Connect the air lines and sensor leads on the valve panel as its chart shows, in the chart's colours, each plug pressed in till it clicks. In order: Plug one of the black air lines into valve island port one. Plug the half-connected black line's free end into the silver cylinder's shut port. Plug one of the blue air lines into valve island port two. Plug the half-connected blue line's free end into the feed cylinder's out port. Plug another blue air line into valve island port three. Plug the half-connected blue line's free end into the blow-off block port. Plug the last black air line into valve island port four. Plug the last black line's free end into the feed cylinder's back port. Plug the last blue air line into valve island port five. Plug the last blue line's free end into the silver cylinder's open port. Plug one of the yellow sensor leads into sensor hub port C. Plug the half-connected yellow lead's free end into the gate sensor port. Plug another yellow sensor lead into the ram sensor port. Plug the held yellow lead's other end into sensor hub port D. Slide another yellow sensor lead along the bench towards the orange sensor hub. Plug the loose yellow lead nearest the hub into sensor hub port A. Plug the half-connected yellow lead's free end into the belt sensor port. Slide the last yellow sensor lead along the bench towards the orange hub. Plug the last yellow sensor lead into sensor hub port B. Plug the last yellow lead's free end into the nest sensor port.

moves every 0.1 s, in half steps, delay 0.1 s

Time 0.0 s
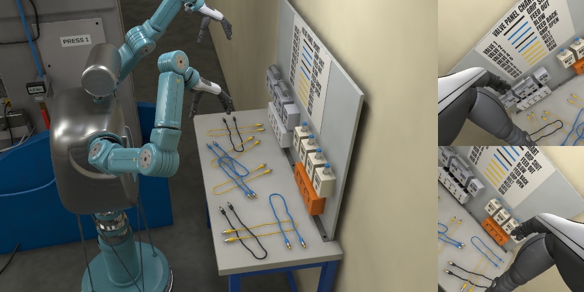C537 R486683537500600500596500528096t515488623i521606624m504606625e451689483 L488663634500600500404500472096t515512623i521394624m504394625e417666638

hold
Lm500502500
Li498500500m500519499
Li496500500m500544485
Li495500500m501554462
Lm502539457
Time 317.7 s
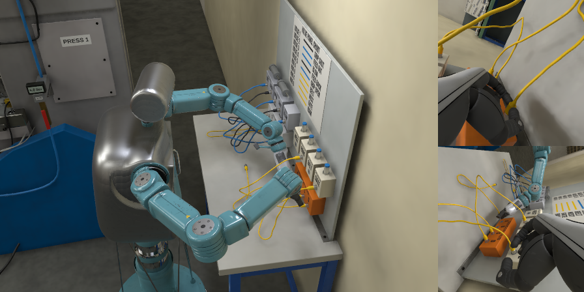C537 R558744501549587508484500599012t517528606i518566607m506543574e487709428 L562794575534594504488500599003t518466606i518442607m507454562e490732640

L512504492500508500500
L512502498
L514500503
L514500501
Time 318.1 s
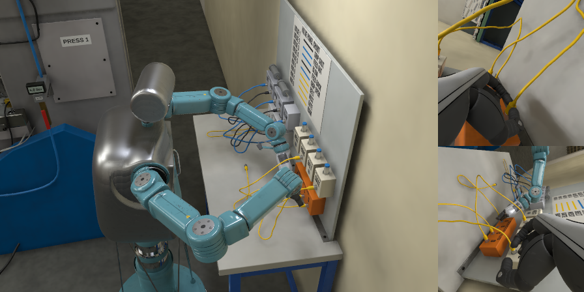C537 R558744501549587508484500599012t517528606i518566607m506543574e487709428 L564794574534594503493500600003t518466606i518442607m507454562e491734636

hold
Lt500491496i502508495m500501501
Lt499489495i502510495
Lt499487494i502511494
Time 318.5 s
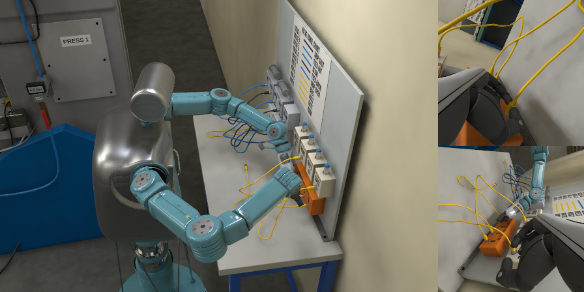C537 R558744501549587508484500599012t517528606i518566607m506543574e487709428 L565794574534594503493500600002t520466606i519442607m507455562e492734635

Lt499486493i502513492
L504498504t500483491i503515490
L504498506500504500500
L510498506
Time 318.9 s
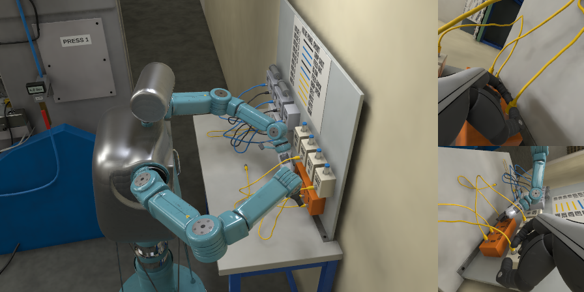C537 R558744501549587508484500599012t517528606i518566607m506543574e487709429 L565794574534594503493500600001t519465606i520442607m507455563e492734635

L516498509t500484491
L522498511
L528498513
L525498515
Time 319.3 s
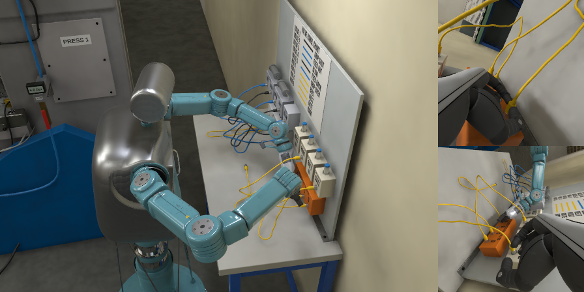C537 R558744501549587508484500599012t517528606i518566607m506543574e487709428 L567794575534594502495500600001t519465605i519442607m507455563e492735633

L521496517
L512496512
L498496504500498498500e497490514
L494496500e497488514
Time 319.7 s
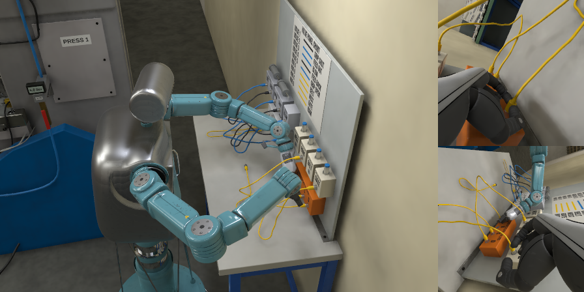C537 R558744500549587508484500599012t517528606i518566607m506543574e487709428 L568794575534594502496500600000t521464605i519441607m507455563e492736632

L494496498
hold
Lt501485491i503516490
L498498500
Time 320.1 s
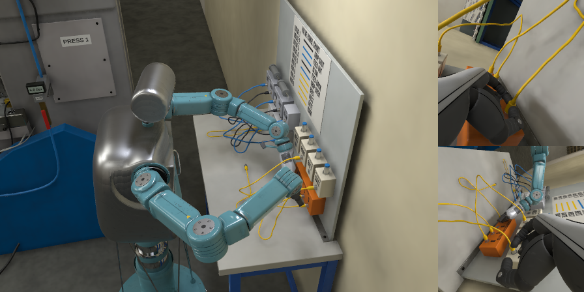C537 R558744501549587508484500599012t517528606i518566607m506543574e487709429 L567794575534594502495499600001t519464606i518441607m507455563e492734634

Lt501488494i502513493
L498500500t500496498i500505498
L496496502t500501500i499500500
L480478499t500501500i500499500
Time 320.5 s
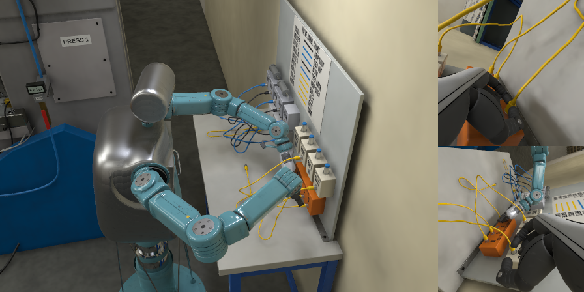C537 R558744501549587508484500599012t517528606i518566607m506543574e487709428 L567794575534594502495500600001t519464606i518441608m507455563e492734634

L458454498t500501499i500498499
L446430506t500502500i500497499
L445416516t499506501i499494500m500501505e474442557
L453408522500496500500t499506501m500502507e470434553
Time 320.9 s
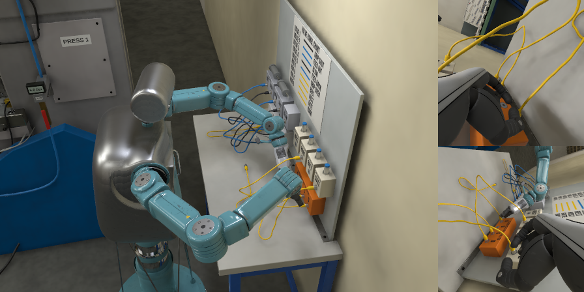C537 R558744501549587508484500599012t517528606i518566607m506543574e487709428 L560786575535594502495500600004t519466605i518439607m507455563e489729642

L461402523500488500500m500501508e470432543
L471396515500474498500t499502500m499500506e473428531
L480396509500460496500m499499504e473422521
Re500502500 L477408519502448494500e467418519
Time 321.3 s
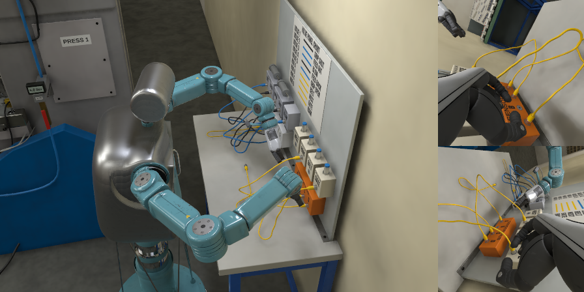C537 R558744501549587508484500599012t517528606i518566607m506543574e487709428 L552765580536593506485500599011t518472606i517434608m506457572e483714651

L465424535502442494500e457424524
L448454556502442494500m500500501e447444536
L437480572502446496500
L433496580504448496500
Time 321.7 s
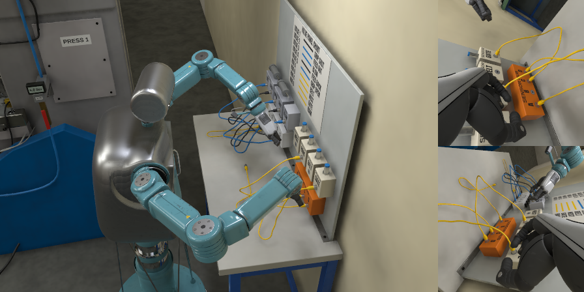C537 R558744501549587508484500599012t517528606i518566607m506543574e487709428 L544750587535591521449500586012t517472606i517434608m506456573e475699657

L433500580504448496500
L433502580504448496500
L435510578506448498500
L448540562506448498500e486506509
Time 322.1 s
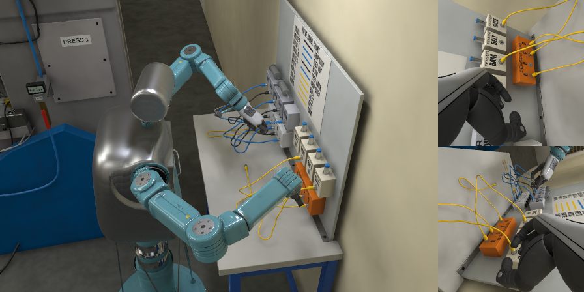C537 R558744501549587508484500599012t517528606i518566607m506543574e487709428 L530749604528589535421501562012t517472606i517434608m506457574e463698666

L464574541506448498500
L483598519508452500500
L494608506506458502500
L500610500506460500500e576546451
